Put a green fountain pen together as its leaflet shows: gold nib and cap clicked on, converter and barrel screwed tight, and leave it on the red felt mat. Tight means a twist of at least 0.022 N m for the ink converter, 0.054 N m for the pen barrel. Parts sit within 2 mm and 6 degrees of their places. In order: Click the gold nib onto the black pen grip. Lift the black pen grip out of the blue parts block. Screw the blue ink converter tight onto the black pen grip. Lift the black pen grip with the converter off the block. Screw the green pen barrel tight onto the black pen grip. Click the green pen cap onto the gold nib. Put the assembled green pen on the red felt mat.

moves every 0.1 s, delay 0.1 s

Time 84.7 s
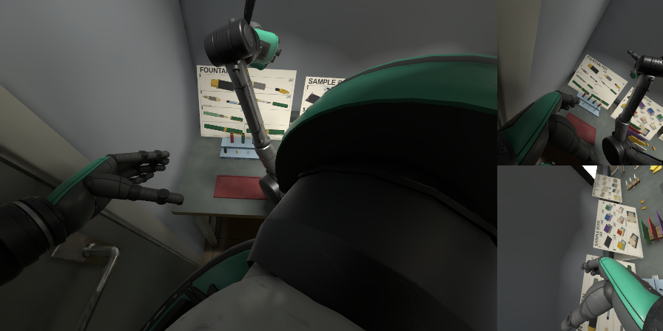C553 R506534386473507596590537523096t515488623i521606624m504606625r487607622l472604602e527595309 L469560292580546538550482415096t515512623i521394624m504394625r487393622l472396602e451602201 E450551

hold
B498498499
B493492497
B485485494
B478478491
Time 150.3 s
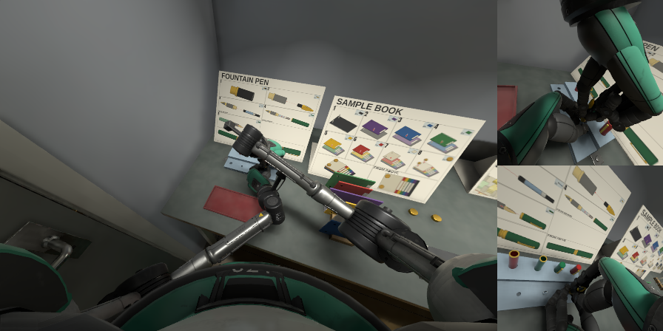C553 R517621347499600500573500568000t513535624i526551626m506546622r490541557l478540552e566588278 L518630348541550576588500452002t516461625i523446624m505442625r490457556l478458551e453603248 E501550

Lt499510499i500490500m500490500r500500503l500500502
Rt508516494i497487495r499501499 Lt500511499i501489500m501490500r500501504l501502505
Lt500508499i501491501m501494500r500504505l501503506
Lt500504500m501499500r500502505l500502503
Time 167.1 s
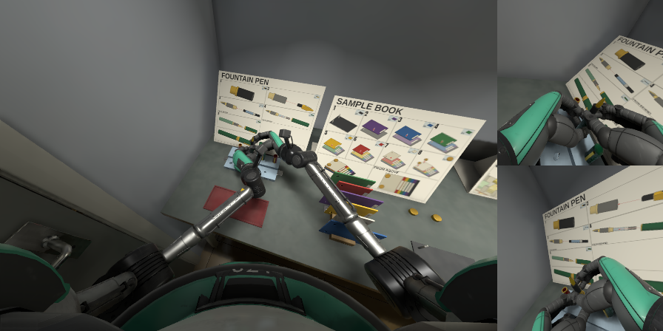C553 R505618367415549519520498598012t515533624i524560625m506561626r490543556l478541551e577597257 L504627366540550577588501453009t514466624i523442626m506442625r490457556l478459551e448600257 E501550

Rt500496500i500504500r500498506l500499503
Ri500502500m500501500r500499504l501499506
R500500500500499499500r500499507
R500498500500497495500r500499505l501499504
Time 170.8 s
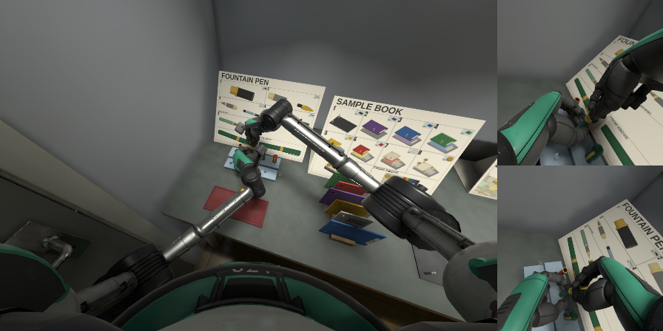C553 R504615367499600500455499589002t515538624i524555625m506554625r490540563l479539557e577578287 L504627366540550577588501453009t515466625i523443626m506442625r490457556l478459551e448600257 E501550

Rl501500498
Rr500500497l500500498
hold
Rr500500497l500500498
hold
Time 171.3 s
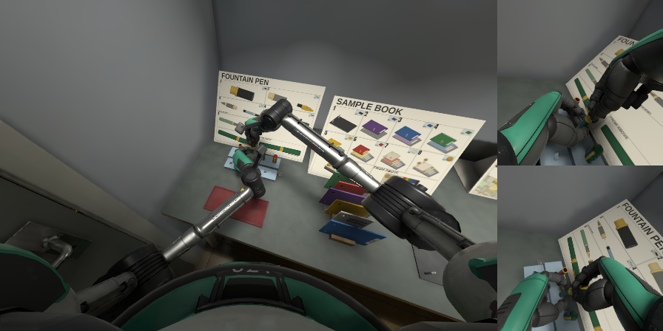C553 R504615367499600500455499589002t515537624i524555625m507554625r490540559l479540554e577578287 L504627366540550577588501453009t515466625i523443626m506442625r490457556l478459551e448600257 E501550

Rr500501498l500501498
R500499500
R500498499500500499500
R500498499500500497500r499501499l500501499
hold
R500501499
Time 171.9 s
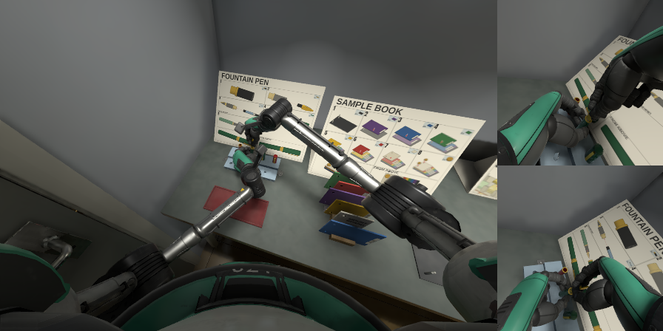C553 R504615367501600500455500589002t515537624i524555625m507554625r490541557l478541552e576577287 L504627366540550577588501453009t515466625i523443626m506442625r490457556l478459551e448600257 E501550

R500502499500500499500t503516494i498491497r500501499l500501499
hold
R500501500501494500500
R500501501501485500500
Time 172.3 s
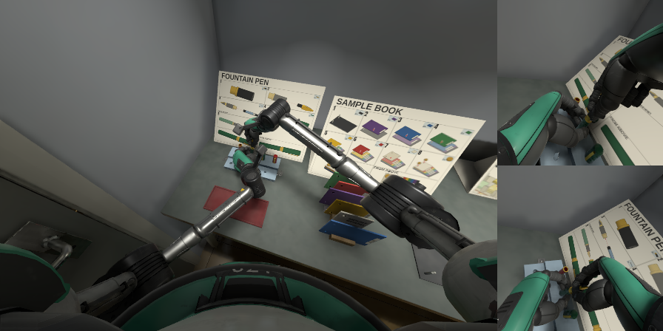C553 R504615366502600500455501589002t516537624i524555626m507554625r490542556l478542551e576577287 L504627366540550577588501453009t515466625i523443626m506442625r490457556l478459551e448600257 E501550

R501501500500472500500
R501501500500459500500
R501501501500451500500
R501501501501448500500 L500500501
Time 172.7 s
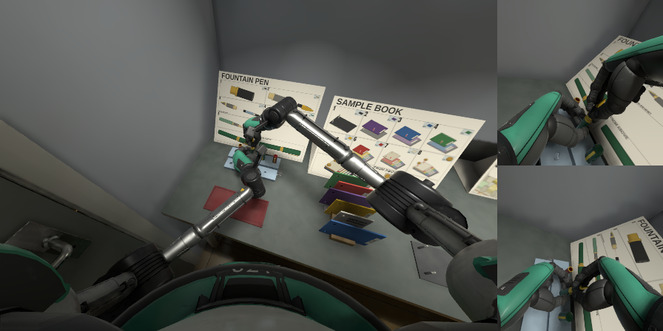C553 R504615367501600503421499561002t516537624i524555626m507554625r490542556l478542551e578573290 L504627366540550577588501453009t515466625i523443626m506442625r490457556l478459551e448600257 E501550

R500501501501447500500
R500501501500447500500
R500501501500453501500
R499500501500462501500
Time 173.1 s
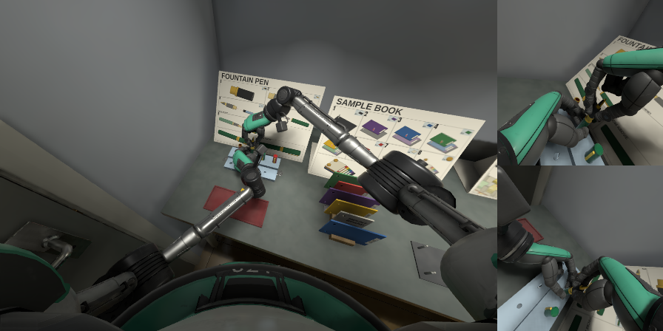C553 R504616367499600504400499493002t516537624i524555626m507554625r490542556l478542551e566564298 L504627366540550577588501453009t515467625i523443626m506442625r490457556l478459551e448600257 E501550

R500499500501475500500t500516494i498490496r500501500
hold
hold
hold
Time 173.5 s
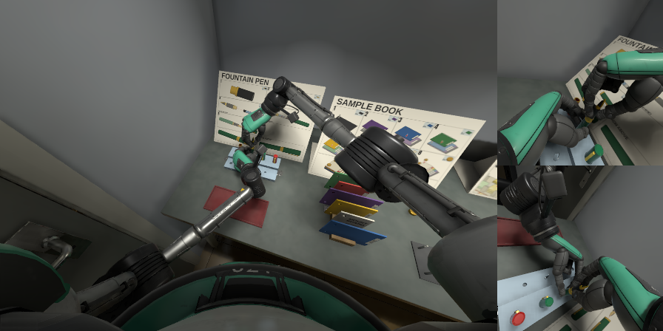C553 R504616367497600505407499464002t516537624i525555625m507554625r490543556l478542551e559559301 L504627366540550577588500453009t515467625i523443626m506442625r490457556l478459551e448600257 E501550

R500500500
hold
hold
R499501501498500499500
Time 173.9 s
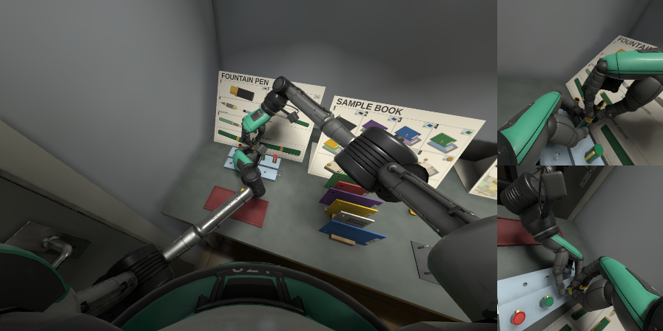C553 R504616367497600505407499465002t516537624i525555625m507554625r490543556l478542551e558559301 L504627366540550577588500453009t515467625i523443626m506442625r490457556l478459551e448600257 E501550

R499502501497500499500
R499502501498502499500
R500502500500505499500
R500501500500513499500
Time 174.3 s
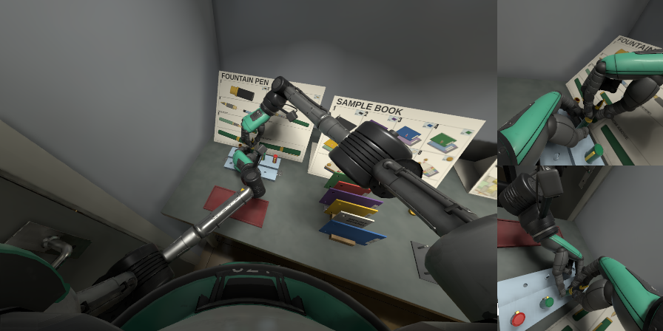C553 R504617367498600502406499466002t516537624i525555625m507554625r490543556l478542551e556558301 L504627366540550577588500453009t515467625i523443626m506442625r490457556l478459551e448600257 E501550

R501500500500523500500
R501500499500537500500
R501500498500547500500
R500500498500553500500
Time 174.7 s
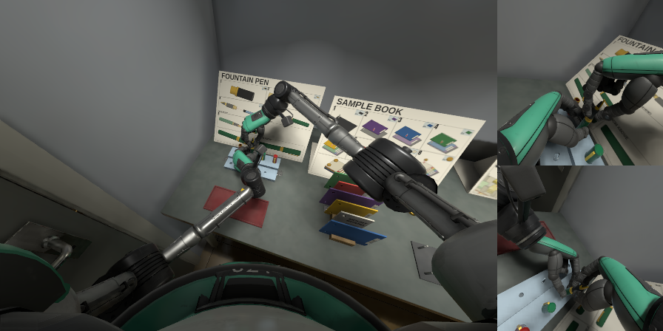C553 R504617367500600502400500504002t515537624i525554625m507554625r490543556l478542551e571568295 L504627366540550577588500453009t515467625i523443626m506442625r490457556l478459551e448600257 E501550

R500500498501555500500
R499500498501555500500
R499500498501555500500t503516495m499491496
R498500499500556500500
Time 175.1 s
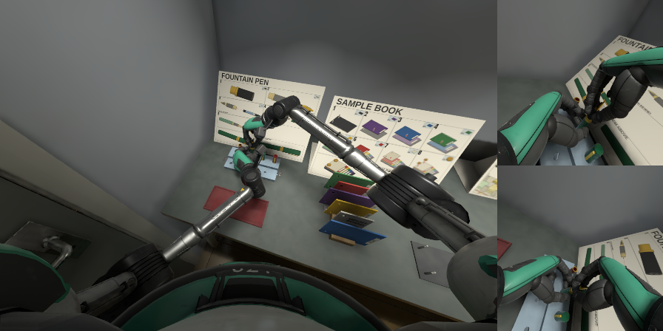C553 R504617367502600501430500571002t515538624i525554625m507554625r490543556l478542551e578575288 L504627366540550577588500453009t515467625i523443626m506442625r490457556l478459551e448600257 E501550

R498500500500556500500e477512498
R498500500501556500500
R498500500501556499500
R498499500500557499500e450499508
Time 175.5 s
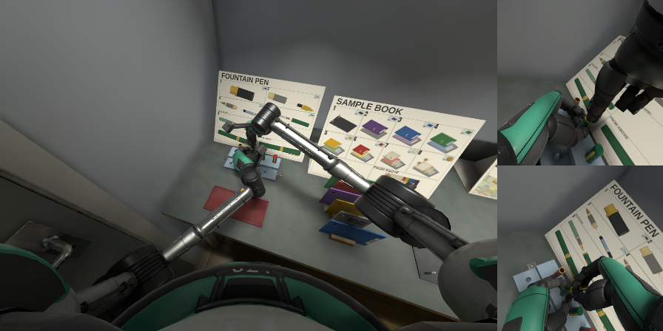C553 R504617366501600500500500600002t515538624i525554625m507554625r490543556l478542551e567579288 L504627366540550577588501453009t515467625i523443626m506442625r490457556l478459551e448600257 E501550

R499499500499557499500
R498500500499556499500e447479515
R498500499499554498500e451465520
R499499500499546498500e459461519
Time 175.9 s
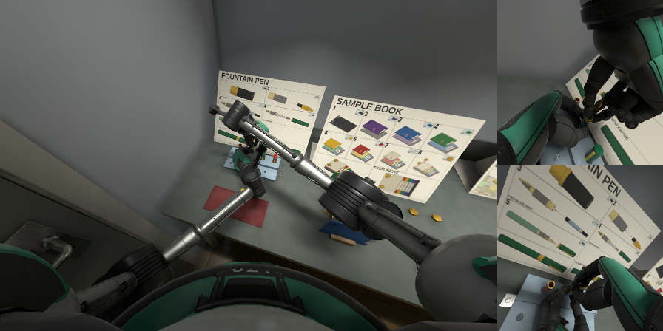C553 R503617366499600498563502578002t515538624i525554625m506554625r490543556l478542551e552576291 L504627366540550577588501453009t515466625i523443626m506442625r490457556l478459551e448600257 E501550

R500498500499535499500e466466513
R500498500499520499500
R500498499500508499500
hold
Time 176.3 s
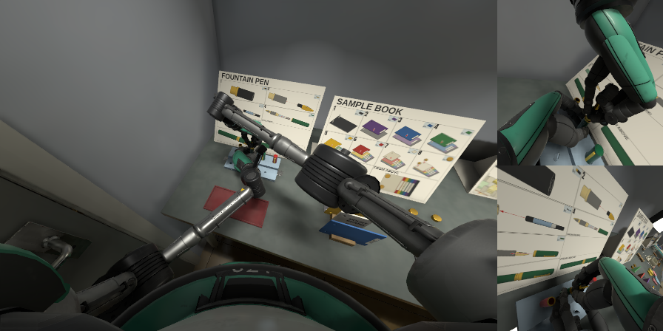C553 R503617366499600497593502538001t515538624i525555625m506554625r490543556l478542551e538564296 L504627366540550577588500453009t515466625i523442626m506442625r490457556l478459551e448600257 E501550

R500499499500500500500
R500499500
Lt501492498i499506498m500502499
R500499500500498500500t504516494i497490496m499491495e505498503 Lt500499500i500501500m500501500
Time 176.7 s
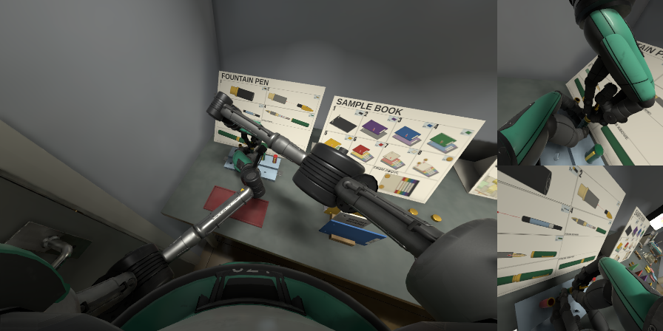C553 R503617366500600497593501536001t515538624i525555625m506554625r490543556l478542551e538564296 L504627366540550577588500453009t515466625i523442626m506442625r490457556l478459551e448600257 E501550

R500498500500492500500e513500504 Lt500501500i500499500m500499500
R501497500500483500500e527502506 Lt500502500i500498500m500498500
R501498500500471500500m500495497e540504506 Lt500502500i500498500m500497500
R502499499499458500500i496488495m500498499 Lt500502500i500498500m500497500
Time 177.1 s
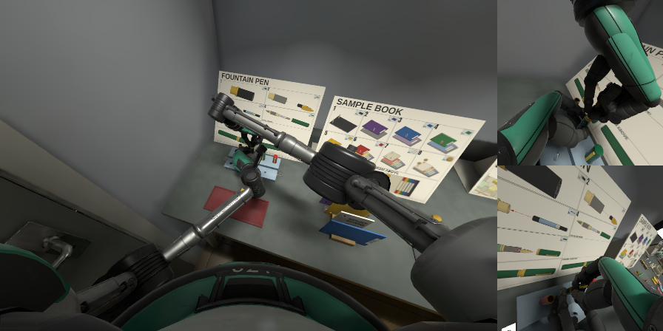C553 R503616366501600498583501556000t516539624i525555626m506549623r490543556l478542551e548564298 L504627366540550577588500453014t515469625i524440626m506440625r490457556l478459551e448600257 E501550

R502500499499449500500 Lt500503500i500495500m500496500r500501502l500501502
R502500499499445500500 Lt500502499i500496499r500500504l501502505
R501500499500444500500 Lt500500499r500501504l500501504
R501499500500444501500i497488496m500499500 Lr500502506
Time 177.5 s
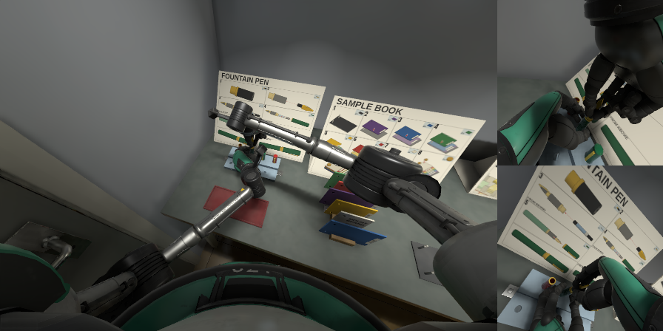C553 R503616366502600498533501595000t516539624i524556626m506550623r490543556l478542551e564566297 L504627366540550577588501453020t515471624i523436626m506437625r490457559l478460554e448600257 E501550

R502500500499444501500 Lr500501504l500500502
R502499501499444501500e536488494
R502499501500446501500t502514494i497486494 Li500501500r500500502
R501498502500449501500 Lr500501503l500500502
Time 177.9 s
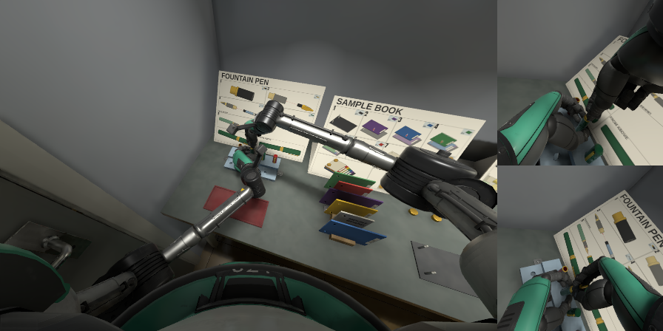C553 R504616366503600500457501590000t516539624i524557626m506550623r490543556l478542551e581564295 L504627366540550577588501453019t515470624i524436625m506436625r490459563l478460556e448600257 E501550

R501498503500452501500
R501498503500453502500i497488495
R501499503500454502500 Ll501500501
R500499503500452501500
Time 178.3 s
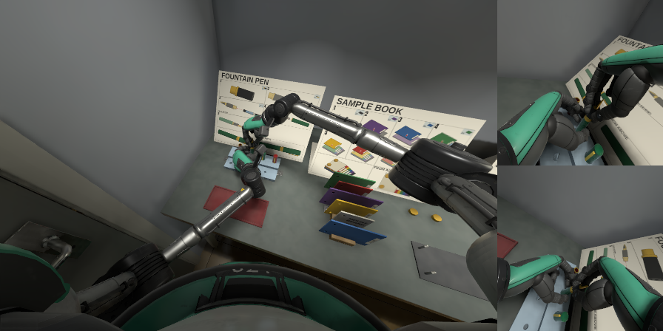C553 R504616367501600502407500537000t516539623i524556626m506550623r490543556l478542551e582560296 L504627366540550577588501453019t515470624i524437625m506436625r490460566l478460558e448600257 E501550

R499499503500449500500t502514495i497486495
R499499501500453500500e449484519 Ll500501501
R499499501500462501500
R500499501500475500500
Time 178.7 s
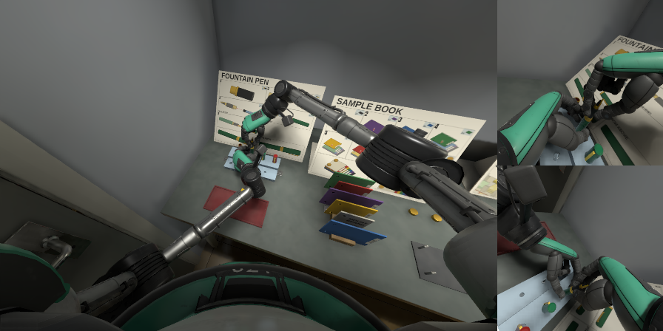C553 R504616367499600503403499475000t515539624i524556626m506550623r490543556l478542551e564555302 L504627366540550577588501453019t515470624i524437625m506436625r490460566l479461559e448600257 E501550

R500500499500488500500
R500500499500496499500
hold
Ri496486494m501500500
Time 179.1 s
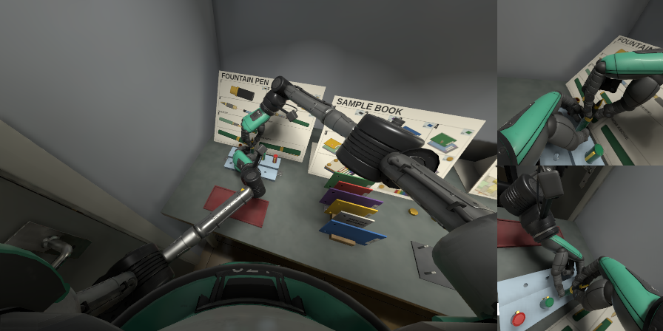C553 R503616367498600502407499464000t515539624i524556626m506550623r490543556l478542551e557553303 L504627366540550577588501453019t515470624i524437625m506436625r490460566l478461559e448600257 E501550

R500500501500501500500 Lt500498500i500502500m500503500
R500500501500502500500 Lt500496500i500504500m500505500
R500501500500503500500 Li500504500
R501501500500504500500 Lt500497500i500505500m500505500
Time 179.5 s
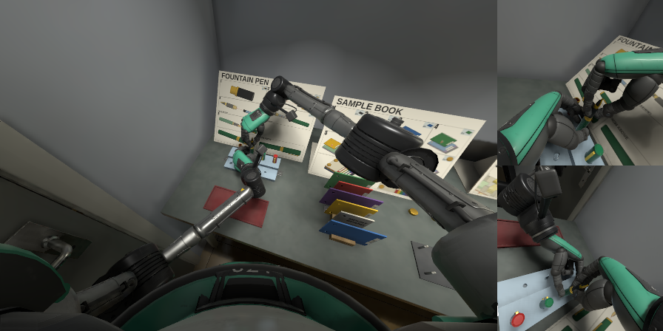C553 R503616367499600502406499466000t515539624i524556626m506550623r490543556l478542551e558553303 L504627366540550577588501453013t515468624i524440625m506440625r490460566l478461559e448600257 E501550

R501501500500504500500 Lt500501500i500505500m500505500
R500500500500504500500 Li500503500m500500499
R500500499500505500500 Lt501494498m500502498r500500499
R500500500501513500500m500501501 Lt502488496i499503498m500504497r500500497l501499498
